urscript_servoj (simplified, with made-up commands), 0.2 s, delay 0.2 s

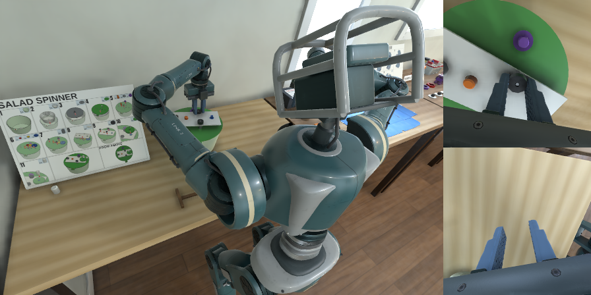R joints 122 68 -99 119 -70 103 120, 359 -293 203, 0 -1 -100, -93 -38 0, 34. L joints 106 21 -98 75 -75 92 -125, 531 91 156, 0 0 -100, 4 -100 0, 24. Torso joints 376. Base. Camera -211 410 695, 63 -38 -68, -45 -89 9
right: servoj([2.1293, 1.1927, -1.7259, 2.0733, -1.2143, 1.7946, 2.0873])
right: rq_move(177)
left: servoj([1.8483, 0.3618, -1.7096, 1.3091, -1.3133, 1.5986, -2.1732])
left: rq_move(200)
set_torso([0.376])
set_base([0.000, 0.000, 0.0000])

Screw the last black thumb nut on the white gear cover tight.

right: servoj([2.1293, 1.1927, -1.7258, 2.0721, -1.2144, 1.7947, 2.0862])
left: servoj([1.8201, 0.3552, -1.6676, 1.3026, -1.3507, 1.6331, -2.7120])
left: rq_move(255)
set_base([0.000, 0.000, -0.0004])
